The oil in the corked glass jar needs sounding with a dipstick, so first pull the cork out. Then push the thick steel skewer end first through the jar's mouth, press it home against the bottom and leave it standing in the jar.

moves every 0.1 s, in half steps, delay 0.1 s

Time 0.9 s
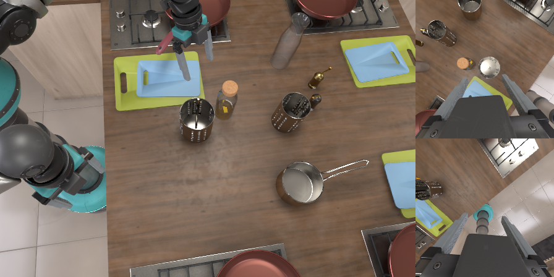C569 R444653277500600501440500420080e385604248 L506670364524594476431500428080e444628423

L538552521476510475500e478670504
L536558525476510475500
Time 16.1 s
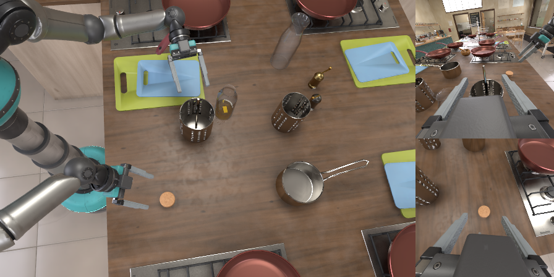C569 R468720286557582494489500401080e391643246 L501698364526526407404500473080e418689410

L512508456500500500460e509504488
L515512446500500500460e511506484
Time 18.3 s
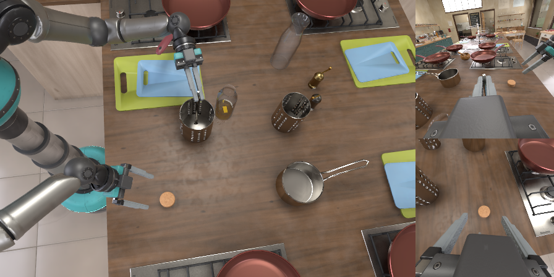C569 R468720286557582494489500401080e391643246 L505687350526526407404500473006e423688408

L500388497497502500500
L509392506497498500500
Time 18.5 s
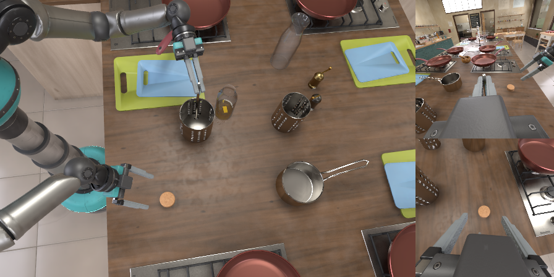C569 R468720286557582494489500401080e391643246 L505672349526526407404500473006e428683412

L526400515499492498500
L550424533500482500500
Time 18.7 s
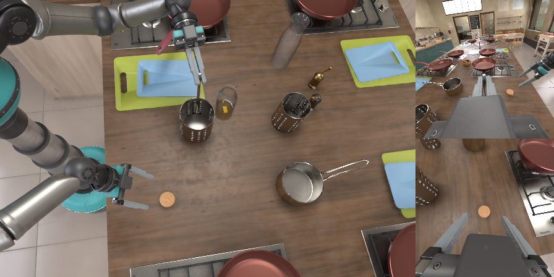C569 R468720286557582494489500401080e391643246 L507661350528526407404500471006e432678413

L577460550500472500500
L592488559499468498500e519472508
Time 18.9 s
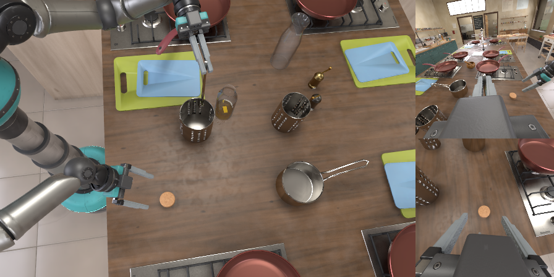C569 R468720286557582494489500401080e391643246 L513653354535526410407500464006e436674414

L590502560499468498500
L576504551500472500500
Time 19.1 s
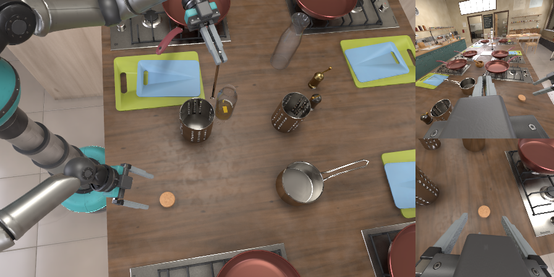C569 R468720286557582494489500401080e391643246 L523653361545525414411500454006e437671415

L555504536500480500500
L534502522500488500500
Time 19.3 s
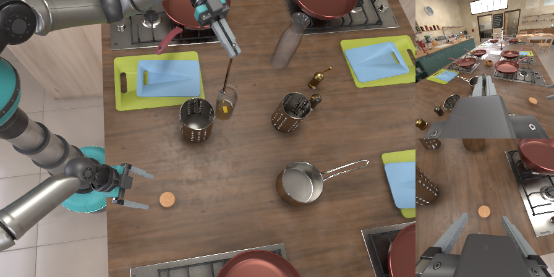C569 R468720286557582494489500401080e391643246 L530653366553525419416500446006e439669415

L514502509500494500500
L502500503
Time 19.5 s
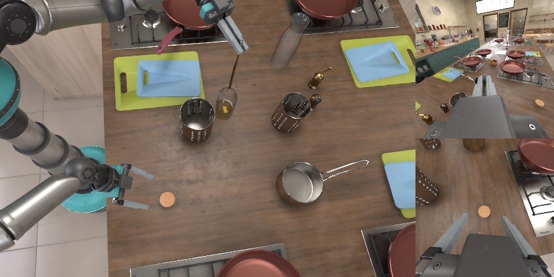C569 R468720286557582494489500401080e391643246 L533653368555525421418500443006e439669415

hold
hold
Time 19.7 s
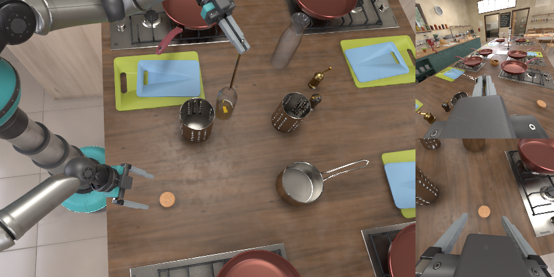C569 R468720286557582494489500401080e391643246 L533653368556525421418500442006e439669415

L498520501
L498538504
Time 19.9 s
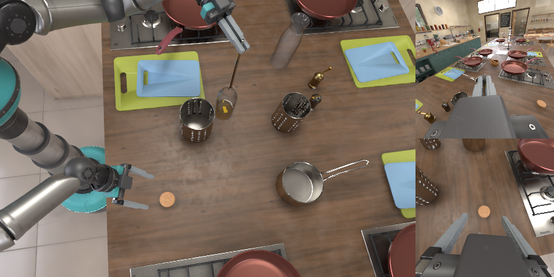C569 R468720286557582494489500401080e391643246 L533653368556525421418500442006e439669415

L498552504
L500558503
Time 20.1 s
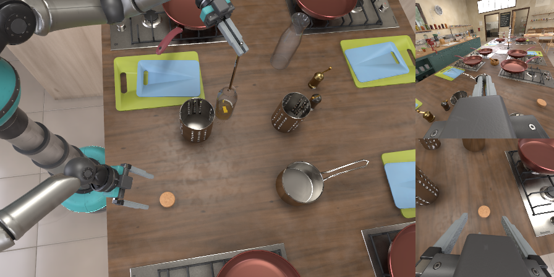C569 R468720286557582494489500401080e391643246 L533657368556525421418500442006e438671414

L498574501
L500586500
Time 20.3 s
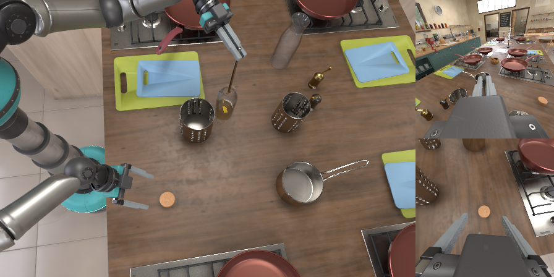C569 R468720286557582494489500401080e391643246 L533665368556525421418500442006e436676412

L500592500503498500500
L501592502
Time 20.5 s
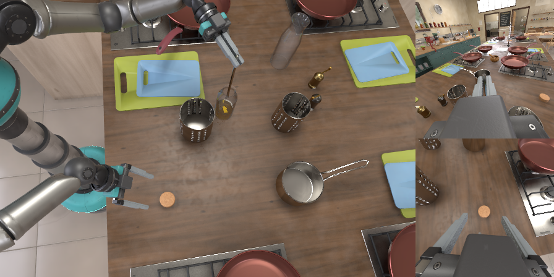C569 R468720286557582494489500401080e391643246 L533675368556525421418500442006e434680410

L500590503
L500586500
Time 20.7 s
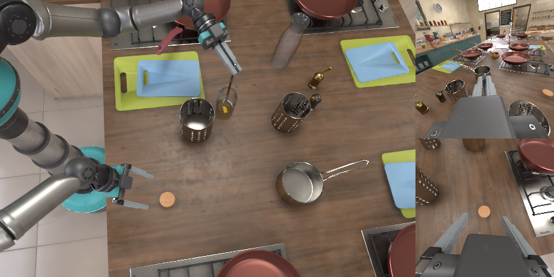C569 R468720286557582494489500401080e391643246 L533685368556526421419500442006e433683407

L500570500
L500554500
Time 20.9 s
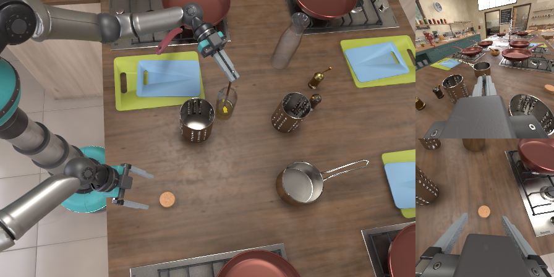C569 R468720286557582494489500401080e391643246 L533692368556526421418500442006e432684406

L498538501
L500528500
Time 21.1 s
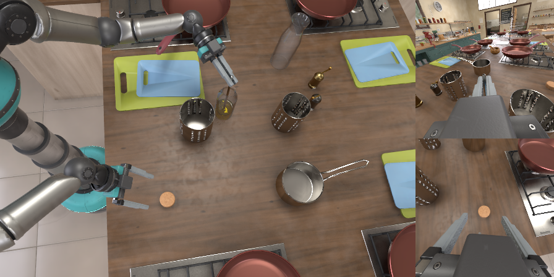C569 R468720286557582494489500401080e391643246 L533698368556526421419500442006e432685404

L500522500
L500518500
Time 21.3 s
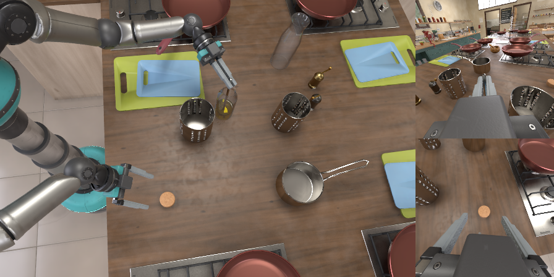C569 R468720286557582494489500401080e391643246 L533701368556525421419500442006e433686403

L498520501
hold
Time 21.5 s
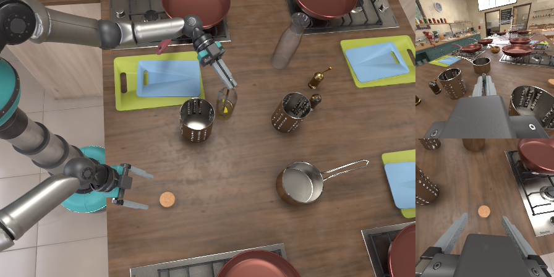C569 R468720286557582494489500401080e391643246 L533701368556524421419501442006e433686403

L499520498
hold
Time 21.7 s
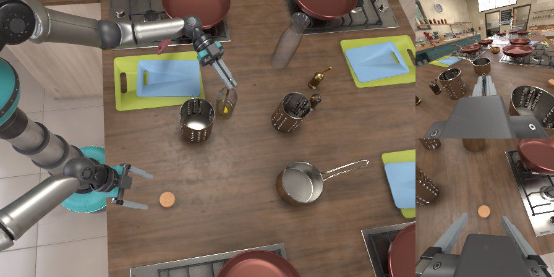C569 R468720286557582494489500401080e391643246 L533701368557524421419500442006e433686403

L499518498502500503540
L499510498502500503540
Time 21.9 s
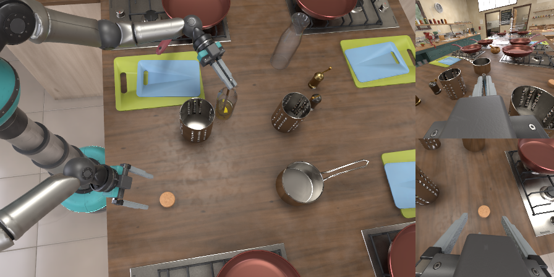C569 R468720286557582494489500401080e391643246 L533701368557524421419501442007e433686403

L499502498502502503540
L501486502500500500540
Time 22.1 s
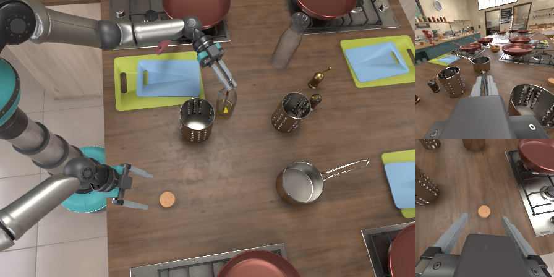C569 R468720286557582494489500401080e391643246 L533703368556526421419500442016e432686403

L497492502500500500540
L489494516500500500540
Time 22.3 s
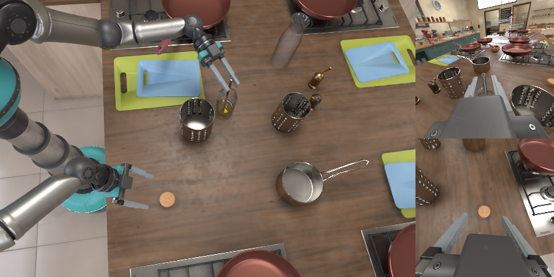C569 R468720286557582494489500401080e391643246 L533701368556526421419500442039e432686403

L478488531500500500537
L464478549e468496537
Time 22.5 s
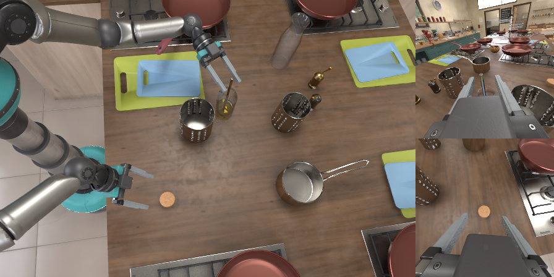C569 R468720286557582494489500401080e391643246 L532700370556526421418500442057e430686405

L456468558e462492543
L459456556
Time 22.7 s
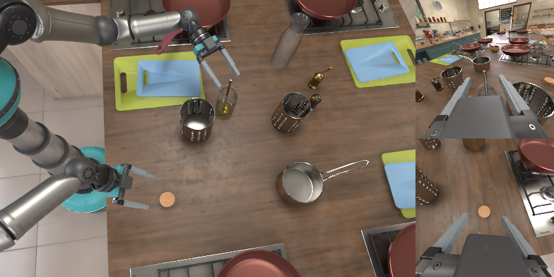C569 R468720286557582494489500401080e391643246 L529699374556526421419500442070e428686408

L466448548
L475454536
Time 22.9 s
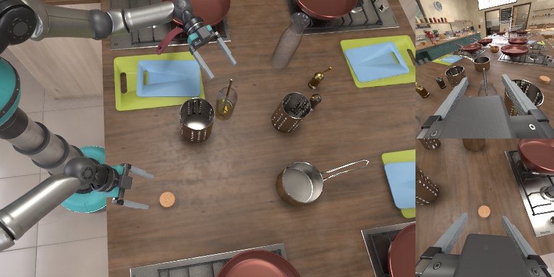C569 R468720286557582494489500401080e391643246 L524694381556526421419500442080e425685412

L481466524
L491482512
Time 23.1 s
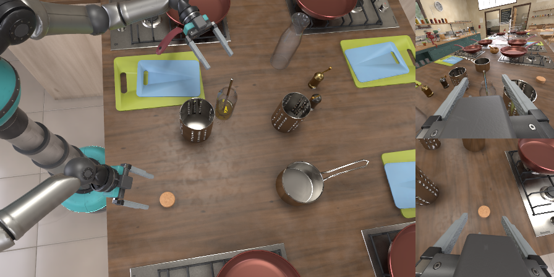C569 R468720286557582494489500401080e391643246 L521688386556526421419500442080e422683416

hold
L500500500
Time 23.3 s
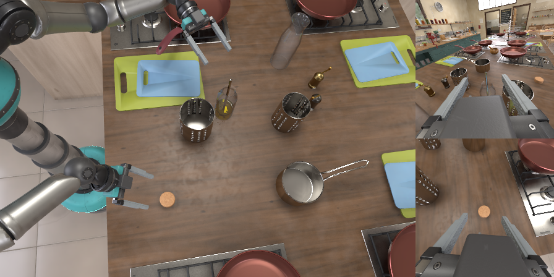C569 R468720286557582494489500401080e391643246 L520687387556526421419500442080e422683416

hold
hold
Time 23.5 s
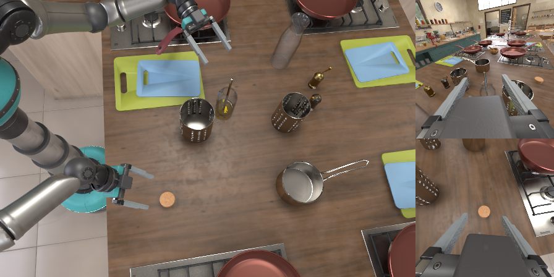C569 R468720286557582494489500401080e391643246 L520687387556526421418500442080e422683416

hold
hold
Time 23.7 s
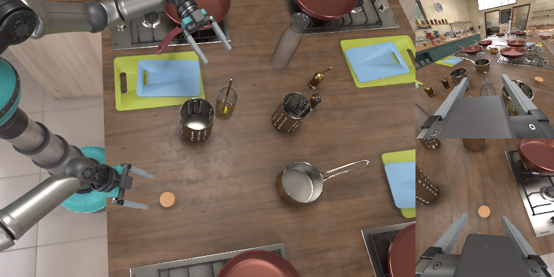C569 R468720286557582494489500401080e391643246 L520687387556526421418500442080e422683416

hold
hold
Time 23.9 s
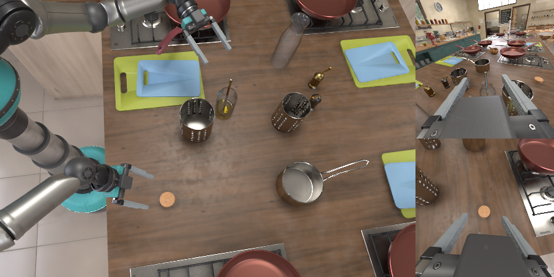C569 R468720286557582494489500401080e391643246 L520687387556526421418500442080e422683416

hold
hold
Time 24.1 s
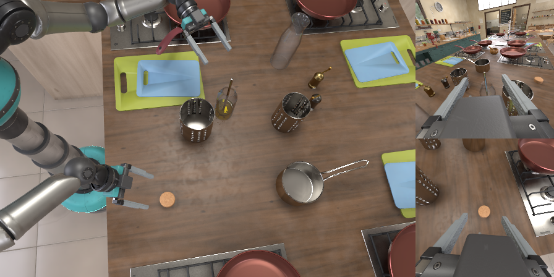C569 R468720286557582494489500401080e391643246 L520687387556526421418500442080e422683416

hold
hold
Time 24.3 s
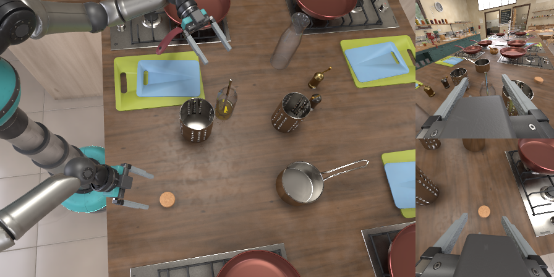C569 R468720286557582494489500401080e391643246 L520687387556526421418500442080e422683416

hold
hold
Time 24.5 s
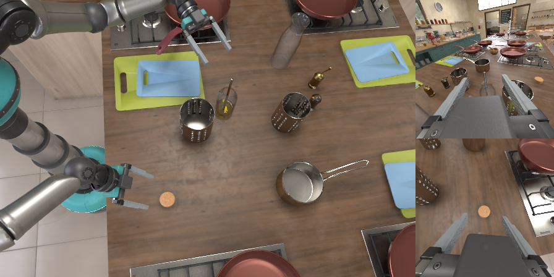C569 R468720286557582494489500401080e391643246 L520687387556526421418500442080e422683416

hold
hold
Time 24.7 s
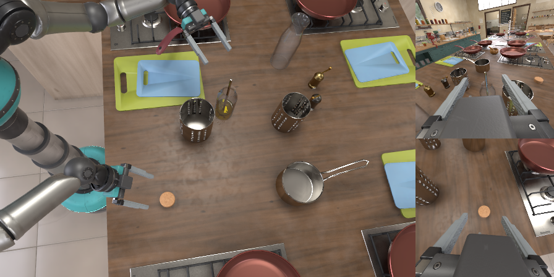C569 R468720286557582494489500401080e391643246 L520687387556526421418500442080e422683416

hold
hold
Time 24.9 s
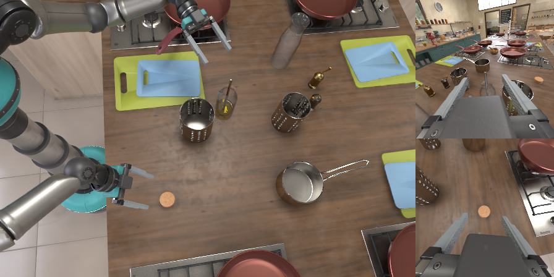C569 R468720286557582494489500401080e391643246 L520687387556526421418500442080e422683416

hold
hold
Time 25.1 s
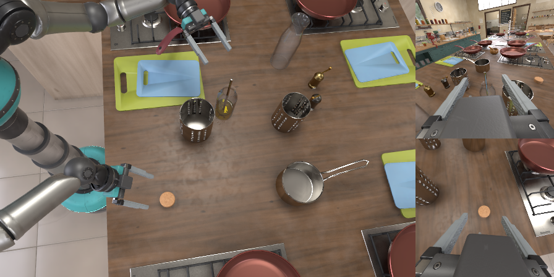C569 R468720286557582494489500401080e391643246 L520687387556526421418500442080e422683416

hold
hold
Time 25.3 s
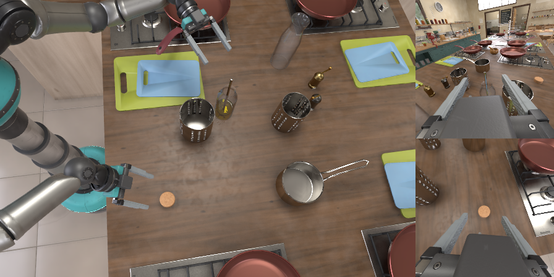C569 R468720286557582494489500401080e391643246 L520687387556526421418500442080e422683416

done
